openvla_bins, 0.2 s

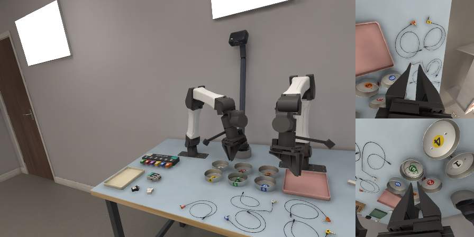R 245 185 969, 31 94 16, -33 -5 94, 13. L 430 194 746, -5 100 0, -77 -4 -64, 19. Camera 1361, -14 -96 -24

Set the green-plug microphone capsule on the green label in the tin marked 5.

94 118 150 122 118 135 44 128 128 128 128 128 128 63
